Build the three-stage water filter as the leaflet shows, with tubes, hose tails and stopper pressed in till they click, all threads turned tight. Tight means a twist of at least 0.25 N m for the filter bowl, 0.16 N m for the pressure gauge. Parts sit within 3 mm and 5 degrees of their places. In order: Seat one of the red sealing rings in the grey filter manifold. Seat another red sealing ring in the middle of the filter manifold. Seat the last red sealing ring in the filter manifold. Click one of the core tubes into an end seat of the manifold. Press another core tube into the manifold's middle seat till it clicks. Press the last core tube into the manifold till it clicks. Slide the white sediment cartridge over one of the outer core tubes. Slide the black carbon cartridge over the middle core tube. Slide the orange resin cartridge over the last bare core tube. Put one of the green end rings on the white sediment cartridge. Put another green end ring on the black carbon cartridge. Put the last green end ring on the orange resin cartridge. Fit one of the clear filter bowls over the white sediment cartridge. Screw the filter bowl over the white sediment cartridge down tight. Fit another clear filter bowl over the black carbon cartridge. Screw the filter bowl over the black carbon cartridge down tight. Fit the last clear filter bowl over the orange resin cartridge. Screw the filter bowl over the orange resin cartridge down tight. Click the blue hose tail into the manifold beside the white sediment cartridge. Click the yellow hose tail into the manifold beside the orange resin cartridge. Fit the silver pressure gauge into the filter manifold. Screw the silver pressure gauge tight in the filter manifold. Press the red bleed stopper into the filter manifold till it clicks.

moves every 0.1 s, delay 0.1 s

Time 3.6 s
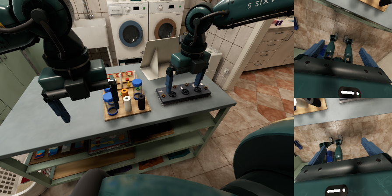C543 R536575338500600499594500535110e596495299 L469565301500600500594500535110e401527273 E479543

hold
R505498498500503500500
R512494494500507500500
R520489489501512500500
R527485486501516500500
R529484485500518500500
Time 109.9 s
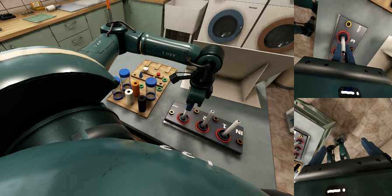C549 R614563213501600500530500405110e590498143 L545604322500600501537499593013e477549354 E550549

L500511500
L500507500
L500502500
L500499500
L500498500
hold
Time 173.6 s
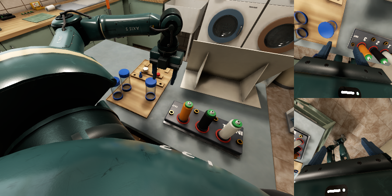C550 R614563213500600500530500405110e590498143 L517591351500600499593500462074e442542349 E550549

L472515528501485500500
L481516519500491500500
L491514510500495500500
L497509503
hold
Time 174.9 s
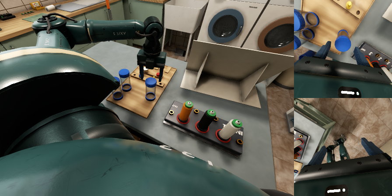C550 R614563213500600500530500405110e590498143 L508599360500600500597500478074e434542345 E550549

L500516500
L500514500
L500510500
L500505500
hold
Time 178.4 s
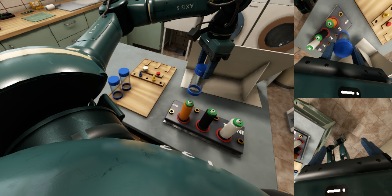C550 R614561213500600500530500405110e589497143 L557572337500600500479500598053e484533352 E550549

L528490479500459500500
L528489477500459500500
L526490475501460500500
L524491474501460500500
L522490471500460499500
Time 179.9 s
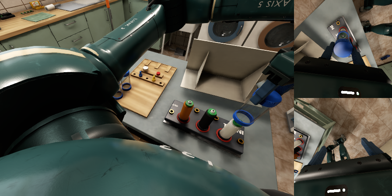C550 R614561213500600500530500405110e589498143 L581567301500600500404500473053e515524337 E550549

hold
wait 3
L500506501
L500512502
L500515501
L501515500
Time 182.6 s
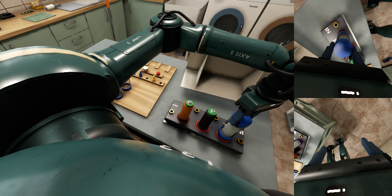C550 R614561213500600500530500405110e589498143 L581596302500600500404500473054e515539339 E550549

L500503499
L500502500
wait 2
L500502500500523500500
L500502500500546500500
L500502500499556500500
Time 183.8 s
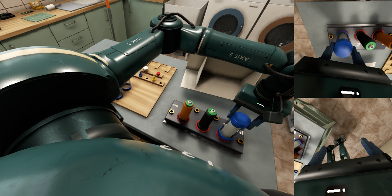C550 R614561213500600500530500405110e589498143 L581597302500600500434500575053e516539339 E550549

L499502500500557501500
L499502500500557501500
L499502500500557501500
L499502500500558501500
L499502500500557501500
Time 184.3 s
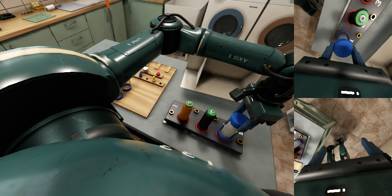C550 R614562213500600500530500405110e590498143 L581597301501600500531500595053e515540339 E550549

L499502500500557501500
L499502500500557501500
L499502500500558501500
L499502500500558501500
L499502501501557501500
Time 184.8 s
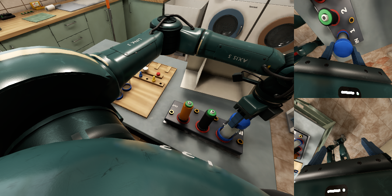C550 R614562213500600500530500405110e590498143 L581597301501600499598499522053e515540339 E550549

L499502501501557501500
L499502501501557501500
L499501501501557501500
L500501501501557501500
L500501501501558500500
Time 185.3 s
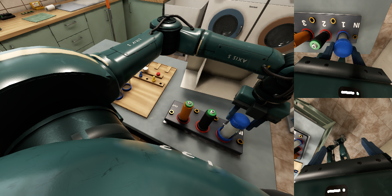C550 R614562213500600500530500405110e590498143 L581598301500600499561499421053e515541339 E550549

L500501501501557500500
L500501501500557500500
L500501501500553500500
L500501500500535500500
L500501500
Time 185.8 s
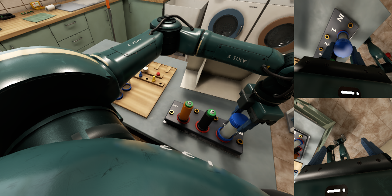C550 R614562213500600500530500405110e590498143 L581598302500600499469499405053e515541339 E550549

hold
hold
L500501500501500500511
hold
hold
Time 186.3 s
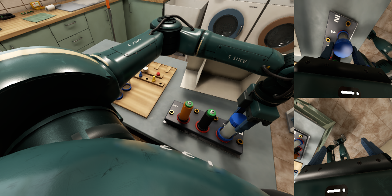C550 R614562213500600500530500405110e590498143 L581598302500600500463500407064e515541339 E550549

hold
L500500500500487500500
L501500500500465500500
L501499500500449500500e501497500
L501499500500443500500
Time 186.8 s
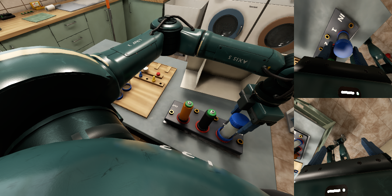C550 R614562213500600500530500405110e590498143 L581598302500600500495500400064e516541339 E550549

L500500500500442499500
L499501499500442499500
L500500500500442500500
L500500500500442500500
L500500500500442500500
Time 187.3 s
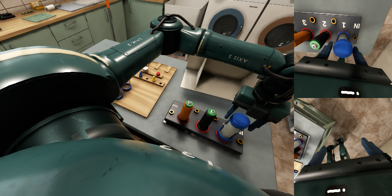C550 R614562213500600500530500405110e590498143 L581598302500600500584500445064e516540339 E550549

L500500500500442500500
L500500500500442500500
L500500500501442500500
L500500500501442500500
L500500500500442500500e500496501
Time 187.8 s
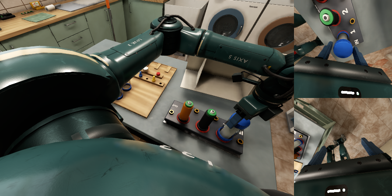C550 R614562213500600500530500405110e590498143 L581598301500600500589500545064e516541339 E550549

L500500500500442499500
L500500501501442499500
L500500500501442500500
L500500500500442500500
L500500500500442500500
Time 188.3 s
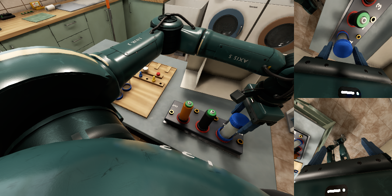C550 R614562213500600500530500405110e590498143 L581598301500600500495500600064e516540339 E550549

L500500500500442500500
L500500500500442500500
L500500500500442500500
L500500500501442500500
L500500500501442500500
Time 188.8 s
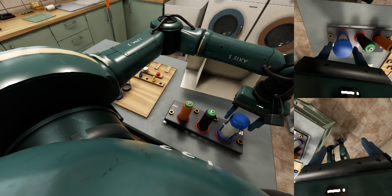C550 R614562213500600500530500405110e590498143 L581598302500600500416500555064e516540339 E550549

L500500500501442499500
L500500500500442499500
L500500500500442500500
L500500500500442500500e501497500
L500500500500455500485
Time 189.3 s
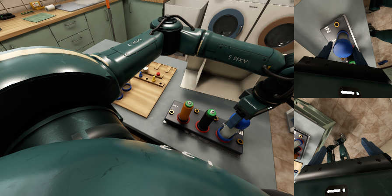C550 R614562213500600500530500405110e590498143 L581598302500600500411500455064e516541339 E550549

L500500500500477500500
hold
hold
L500500500500514500500
L500500500500537500496
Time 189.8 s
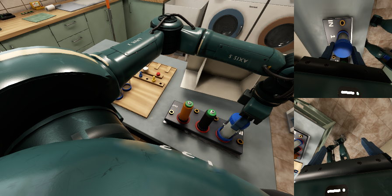C550 R614562213500600500530500405110e590498143 L581598302500600500424500435053e516540339 E550549

L500500500500554500500
L500500500500560500500
L500500500500561500500
L500500500500561501500
L500501500500561501500
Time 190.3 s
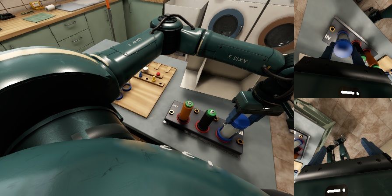C550 R614562213500600500530500405110e590498143 L581598302500600500405500532053e515540339 E550549

L500501500500561501500
L500501500500561501500
L499501500500561501500
L499501500500561501500
L499501500500561501500
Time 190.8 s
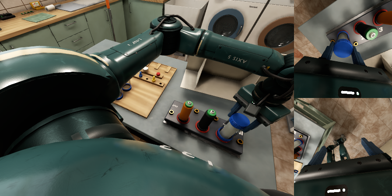C550 R614562213500600500530500405110e590498143 L581598301501600500485500599053e515541339 E550549

L499501500500561501500
L499501500500562501500
L500501500500562501500
L500501500500561501500
L500501500500561501500
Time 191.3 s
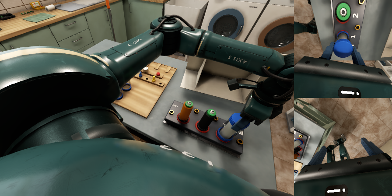C550 R614562213500600500530500405110e590498143 L581598301500600500575500566053e516541339 E550549

L500501500500561501500
L500501500499561501500
L500501500499561501500
L500501501499561501500
L500501501500561501500
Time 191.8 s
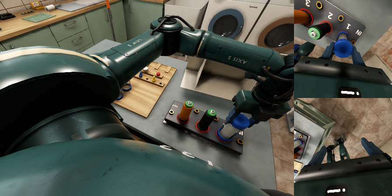C550 R614562213500600500530500405110e590498143 L581598301500600500589500454053e516541339 E550549

L500501501500561501500
L500501500500562501500
L500501500500561501500
L500501500500561501500
L500501500500548500500
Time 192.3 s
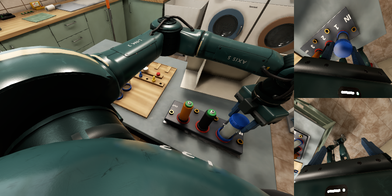C550 R614562213500600500530500405110e590498143 L581598301500600500499500400053e516541339 E550549

L500501500500524500500
L500501500500507500500
hold
hold
L500500500500500500511
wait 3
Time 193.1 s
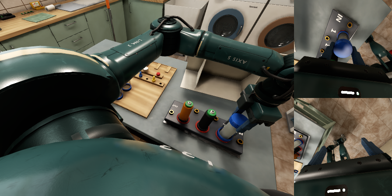C550 R614562213500600500530500405110e590498143 L581598301500600500477500403053e515541339 E550549

hold
hold
L500500500500486500500e501496500
L500500500500463500500
L500500500501446500500
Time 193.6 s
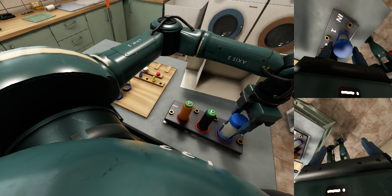C550 R614562213500600500530500405110e590498143 L581598301500600500491500400064e515540339 E550549

L500500500501440500500
L500500500500439500500
L500500500500439499500
L500500500500439500500
L500500500500439500500
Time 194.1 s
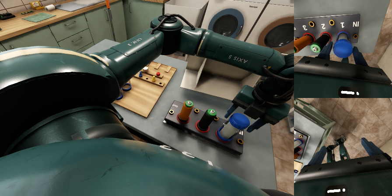C550 R614562213500600500530500405110e589498143 L581598301500600500577500436064e516540339 E550549

L500500500500439500500
L500500500501439499500
L500500500501439500500
L500500500500439500500
L500500500500439499500
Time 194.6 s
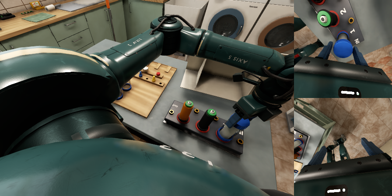C550 R614562213500600500530500405110e590498143 L581598301500600500592500539064e516541339 E550549

L500500500501439499500e501496500
L500500500500439500500
L500500500500439500500
L500501500500439500500
L500500500501439500500
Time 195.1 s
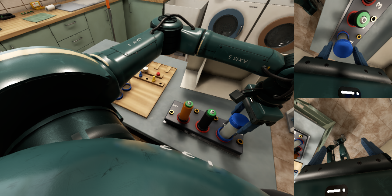C550 R614562213500600500530500405110e590498143 L581598301500600500496500600064e516540339 E550549

L500500500501439500500
L500500500500439499500
L500500500500439499500
L500500500500439500500
L500500500500439500500
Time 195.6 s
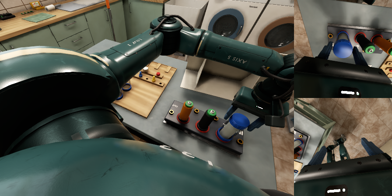C550 R614562213500600500530500405110e590498143 L581598301500600500409500542064e515541339 E550549

L500500500501439500500
L500500500501440500500
L500500500500439500500
L500500500500452500485
L500500500500475500500
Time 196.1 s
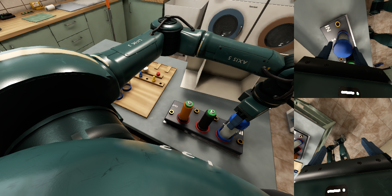C550 R614562213500600500530500405110e590498143 L581598301500600500415500447064e516541339 E550549

hold
hold
hold
hold
L500500500500514500500
L500500500500537500500e501495500
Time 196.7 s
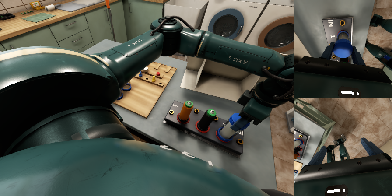C550 R614562213500600500530500405110e590498143 L581598301500600500429500430053e516541339 E550549

L500500500499554500500
L500500500499560500500
L500500500499561501500
L500500500500561501500
L500500500500561501500
